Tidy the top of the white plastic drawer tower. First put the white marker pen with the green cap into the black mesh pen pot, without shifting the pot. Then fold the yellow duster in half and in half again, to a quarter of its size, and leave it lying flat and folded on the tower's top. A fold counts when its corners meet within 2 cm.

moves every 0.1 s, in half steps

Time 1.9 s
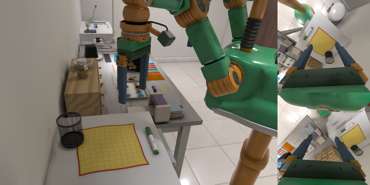C529 R554550441500600499445499417080e594511465 L499566363500600500445500416080e536517398

R504500500 L504500500
hold
L505500496498500499500
L506502487497500498500
L509504478495498497500e486510500
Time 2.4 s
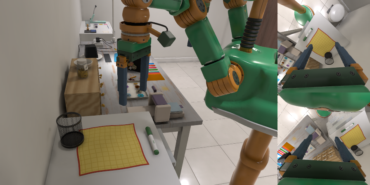C529 R554550441500600499445499417080e594511465 L500566362502600499445500416080e536517397

L512506470490498496500e479514503
L515506460487498494500e476518504
L521506452484500492500e473522502
L525502445482500491500e469526500
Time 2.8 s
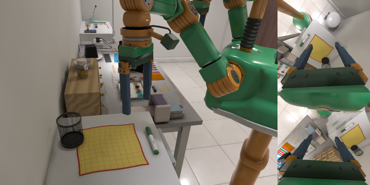C529 R554550441500600499445499417080e594511465 L502567354505599491446495416080e531520398

L531498439480500487500e467530501
L538490434475500484500e462534500
L545482431468500483500e461542502
L549470432463502480500e461548502
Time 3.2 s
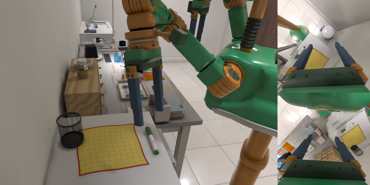C529 R554550441500600499445499417080e594511465 L511565338517594471445485418080e524527398

L552458436462502474500e462552497
L555442442458504469500e461558495
L556426452454506464500e463564496
L552408466450508459500e467570496
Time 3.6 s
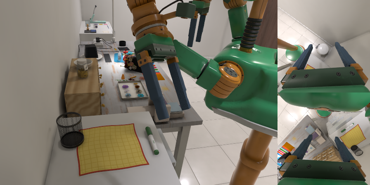C529 R554550441500600499445499417080e594511465 L522551327535574443437474427080e516538397

L543394487447508453500e469576490
L532382513444508446500e473582486
L518376539442508438500e478584482
L500378568439504431500e483590478
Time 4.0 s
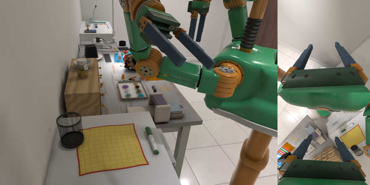C529 R554550441500600499445499417080e594511465 L527526332552527419422476442080e511554395

L482388597438502426500e493592474
L463406628436498420500e500592469
L444432654435492415500e508590460
L436464675427476412500e515588438
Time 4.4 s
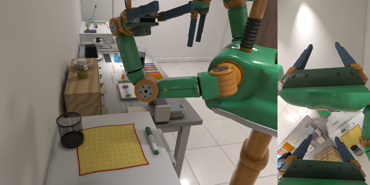C529 R554550441500600499445499417080e594511465 L517509361549457424416500446080e510573389

L444498677416456422500e522574408
R503500499 L455528660412442441500e527546385
L460558640410436456500e531518378
L470588632406438470500e535494383
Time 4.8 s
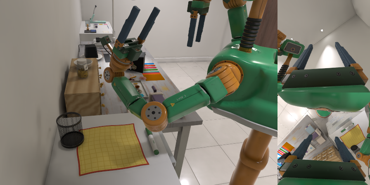C529 R553550441500600499445499417080e594511465 L505518393538408489444486418080e516584367

L528610637401458504500e529470405
L619610630407498551500e509456447
L681602599423532582500e493458484
L687610560436546592500e486458500
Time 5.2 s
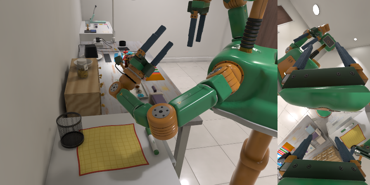C529 R554550441500600499445500417080e594511465 L525538415562431537459432439080e519577354

L659632528438544596500e485460505
L619648501441536595500e489462503
L581654484445528593500e492464502
L545654474450520592500e492468505
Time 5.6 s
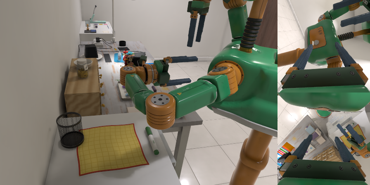C529 R554550441500600499445500417080e593511465 L552572417596508529512402487080e517570354

L509644470454516589500e493468503
L481630470461510586500e493468507
L457612471467508583500e494470506
L440594472472504579500e495474504
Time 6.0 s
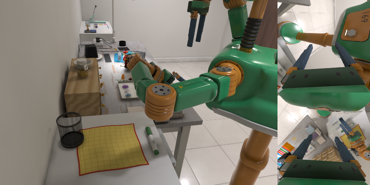C529 R554550441500600499445499417080e593511465 L547598410574567512566425509080e516564354

L428576476478500573500e500476504
L424556481482498567500e500476500
L424540486487498563500e500476504
L426526490491498556500e501480503
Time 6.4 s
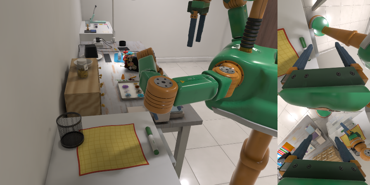C529 R554550441500600499445499417080e593511465 L530609406535593503592465517080e516559355

L433514491494498548500e502484501
L440506494495498542500e501488503
L450502497497496536500e501490498
L462498500499498528500e501490503
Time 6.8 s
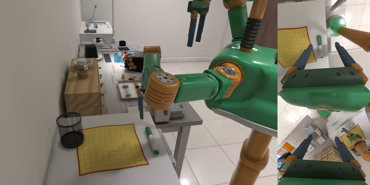C529 R554550441500600499445500417080e593511465 L518611405508600500598492520080e516556355

L474496500499498521500e501492498
L484498499500500512500
L493498500500500504500
hold
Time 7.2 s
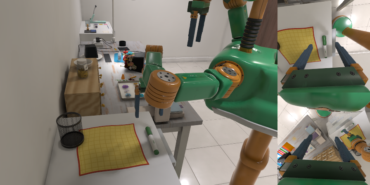C529 R554550441500600499445499417080e593511465 L514610405501600500598499520080e517555355

L504500500
L504500500
hold
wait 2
L506498501
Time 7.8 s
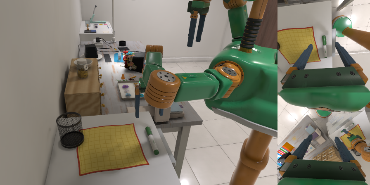C529 R554550441500600499445499417080e593511465 L514610405501600500598499520080e516555355

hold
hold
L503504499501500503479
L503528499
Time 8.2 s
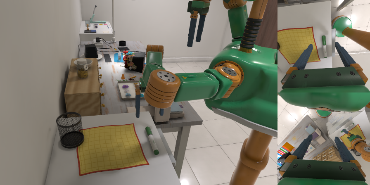C529 R554550441500600499445499417080e593511465 L515610405500600500598500520080e517555355

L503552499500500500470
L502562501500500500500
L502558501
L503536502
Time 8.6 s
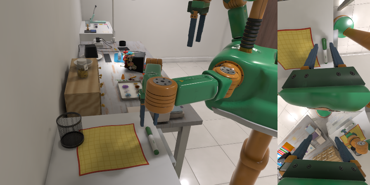C529 R553550441500600499445499417080e593511465 L515622405500600500598500520040e516559355

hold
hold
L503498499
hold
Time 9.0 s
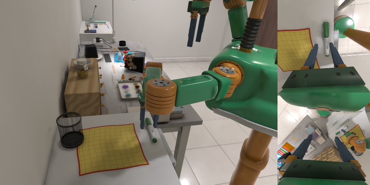C529 R554550441500600499445499417080e593511465 L515624405500600500598500520040e516560355

hold
hold
L504494528
L505488553500502500500
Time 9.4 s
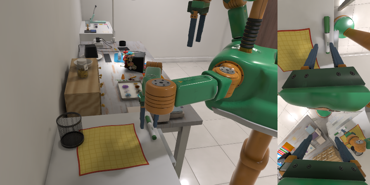C529 R554550440500600499445500417080e593511465 L515624407500600500598500520040e515559356

L505490564500504500500
L505496560
L506500536502502501500
L504500512
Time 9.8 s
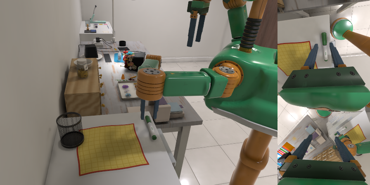C529 R554550441500600499445500417080e593511465 L515622418500600499598500518040e511558368

hold
hold
hold
hold
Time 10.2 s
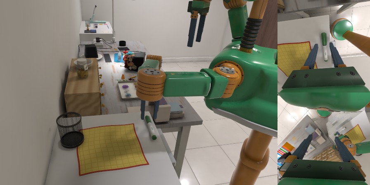C529 R554550440500600499445500417080e593511465 L515622418500600501598500518040e511558368

L501500503
hold
L502500501
hold
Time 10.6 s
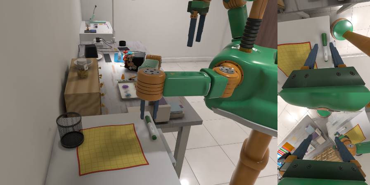C529 R554550441500600499445499417080e593511465 L515623418500600500598500518040e511559368

hold
hold
L502512515
L502526527
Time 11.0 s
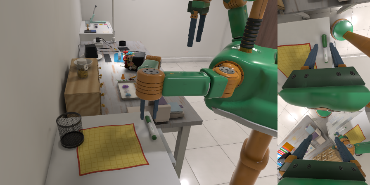C529 R554550441500600499445500417080e593511465 L515624420500600500598500518040e510559369

L503532521
L502532508e498508511
L502520501
hold
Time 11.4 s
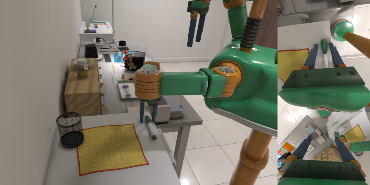C529 R554550441500600499445499417080e593511465 L515630422500600500598500518040e510561373

hold
L503498499500500500460
hold
hold
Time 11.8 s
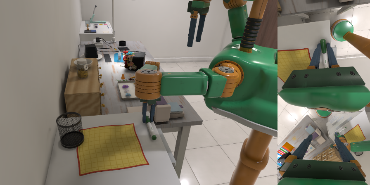C529 R554550441500600499445499417080e593511465 L515630422500600500598500518019e510561372

hold
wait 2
L503500502
R502502501499502502495 L503496502
R492512497496512502500 L502472501499498502500
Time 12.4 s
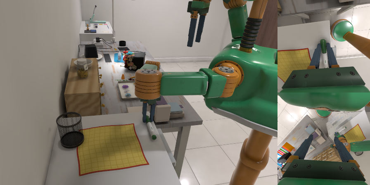C529 R553550441500600499445499417075e594511465 L515630422500600500598500518019e510561372

R483522494494524506495 L498446499501496503500
R476528492493532507500 L487432494505492508500
R473532490492536509494e494506517 L479430489508484514500
R471532489489538510500e487510525 L471436487510478518500
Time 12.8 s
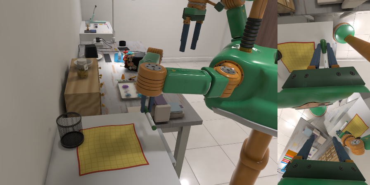C529 R547557439494600494426492433064e593511467 L512615420492600505596506526019e511555368

R471532489489538510494e490508520 L466446483511476521500
R470532491489538510500 L463450484512476522500
R470532491491536511494 L463452484514476523500
R472532492491536511500 L464454482512476522500
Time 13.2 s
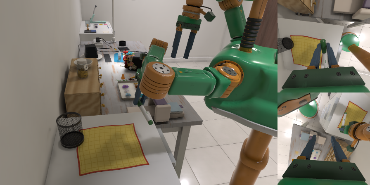C529 R541563437486599491413483454052e591512470 L504606417478597511590516542019e514552361

R472532492492536509495 L464456482512476522500
R472532492490538508500e492504502 L461454483511474524500
R472532492489536510494e489506503 L461456483512474522500
R469532493489536510500 L461458483512476522500
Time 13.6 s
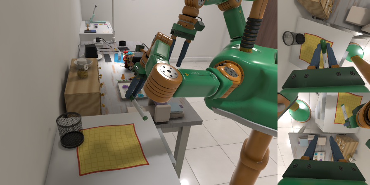C529 R533571435476597489405475484041e590513470 L495595413459590515575525561019e517551356

R469532493489536510496 L461462483512476522500
R472532492488538509500 L461464480511476524500
R472530492488538509497 L459466479513474525500
R471530494486536508500 L458468481514474523500
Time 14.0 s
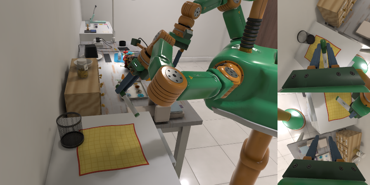C529 R526578433468594488406469512034e588513467 L485588409442580514558529576019e519552352

R469532493486534508500 L455470481512476522500
R469532493484534507500 L453474480512476522500
R472530492484532507500e483510494 L458478481512476522500
R485518493490520505500e478516517 L475486487508486514500
